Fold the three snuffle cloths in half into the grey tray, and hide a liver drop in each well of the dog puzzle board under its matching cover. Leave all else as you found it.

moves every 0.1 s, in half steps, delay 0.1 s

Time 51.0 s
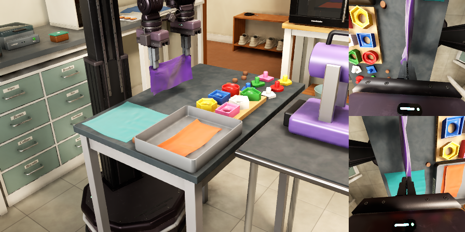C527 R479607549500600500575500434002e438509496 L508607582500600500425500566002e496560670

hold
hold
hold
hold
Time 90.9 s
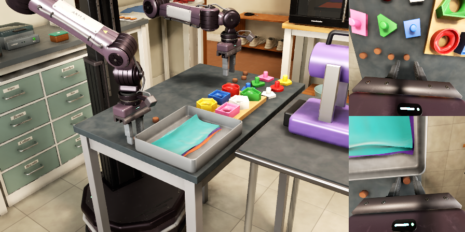C527 R464644488501600500438500422033e403532495 L549631591500600499437499422037e479570641

hold
R500498502500500500497
hold
R500498502500500500497
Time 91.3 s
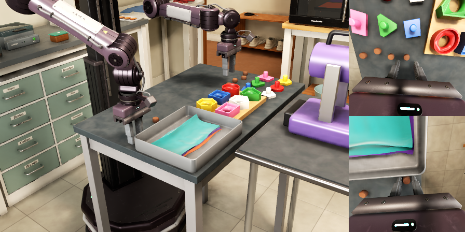C527 R464644488500600500438500422027e403532495 L549631591500600499437499422037e479570641

hold
R498498502500500500497
hold
hold
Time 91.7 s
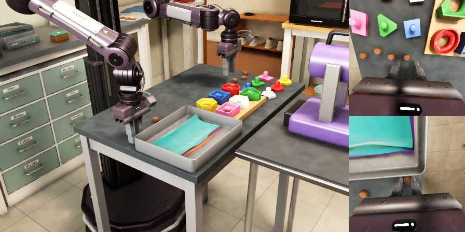C527 R464644489500600500438500422021e403532495 L549631591500600499437499422037e479570641

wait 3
Le498498502
hold
R500496502 Le492498502
R500484502
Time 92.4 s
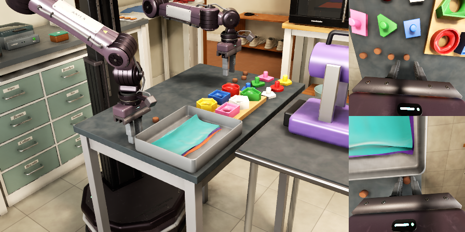C527 R464644488500600500438500422021e403532495 L549631591500600499437499422037e478570641

R500470500e500482492
R498464502
R500466502 L502500500
R500470502
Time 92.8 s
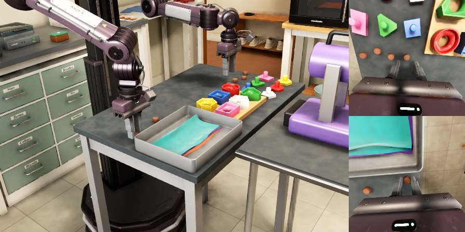C527 R464638488501600500438500422021e401528494 L549631591500600499437499422037e477569641

R500470500 L500500502
R502474504
R511478512 L498502502
R523480519 L500502502502500500500
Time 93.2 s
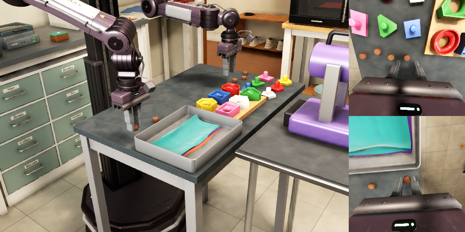C527 R464632489501600500438500422021e400526493 L550631591500600499437499422037e477569641

R533482526
R542486532 L502502502
R548488538 L500502502
R554490541 L498502502500498498500
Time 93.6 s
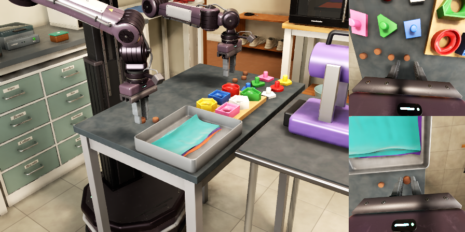C527 R471629494501600500438500422021e405527493 L550632591500600500438500422037e478570641

R558490545e564506509 L498502502
R562492549 L500502502500500500500
R564494549 L500504502
R566496551 L500506502
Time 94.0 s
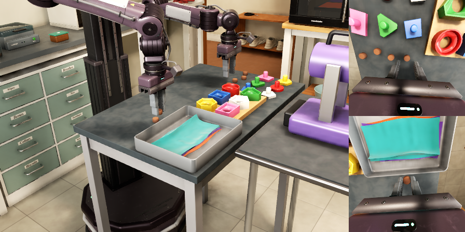C527 R484627503500600500438500422021e417528495 L550633591500600500438500421037e478570641

R567498553 L498508502
R567500553 L498508500
R562500551 L498510500
R560502549 L498512502
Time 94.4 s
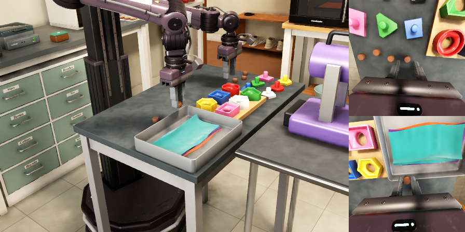C527 R500627514500600500438500422021e432531501 L550634591500600500438500422037e477570640

R558504545500498500500e568498545 L498512502
R554504541 L498512500
R550502538498500500500 L498514500
R540506534 L498514500
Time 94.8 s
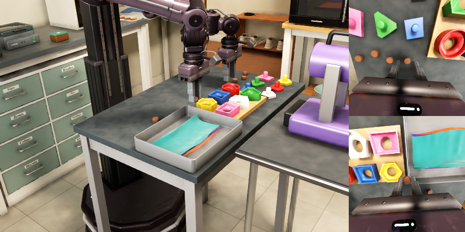C527 R513628524500600500438500421021e446531511 L550637591500600500438500422037e476570638

R533506526 L498512500
R523508519 L496512500
R513510511 L496510500
R502512504 L498510500
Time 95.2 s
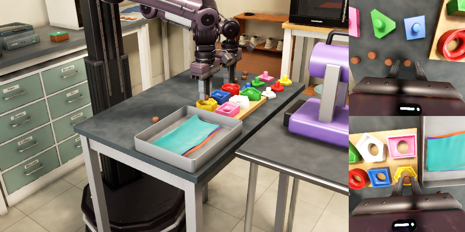C527 R522630530499600499438499421021e454532520 L550641591500600500438500422037e475570636

R498510502 L498510500
R496510500 L496508500
R496508500 L498506502
L498504502
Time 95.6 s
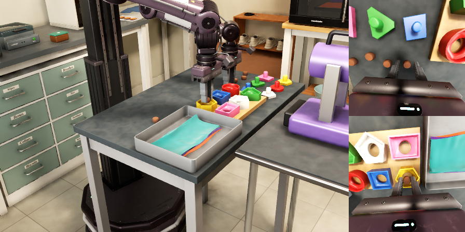C527 R522632531499600499438499421021e456533522 L550643591500600500438500422037e475570635

R498498500
hold
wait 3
R496498498 L496498500
L496498498
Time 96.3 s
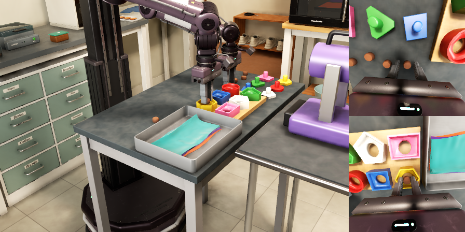C527 R522633531500600499438499421021e456533522 L550644591500600500438500422037e475570634

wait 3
R496498500500500500508 L498498500500500500497
L498498500500500500496
hold
hold
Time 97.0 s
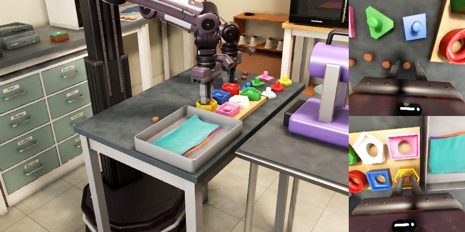C527 R522633530499600499438499421021e455533522 L550644590500600500438500422037e475570635

L498498500500500500497
hold
L496498502500500498497
hold
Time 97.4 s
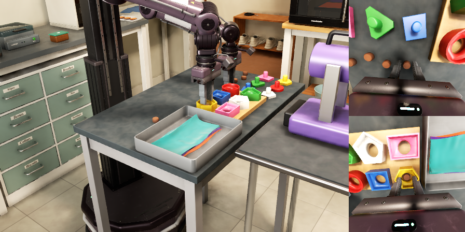C527 R522633530499600499438499421029e455533522 L550644590500600500438500422030e475570635

L496498500500500500497
hold
L500498500500500500497
hold
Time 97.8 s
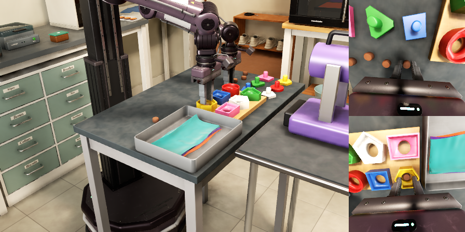C527 R522633530499600499438499421029e455533522 L550644590500600500438500422024e475570635

L498498500500500500497
hold
hold
hold
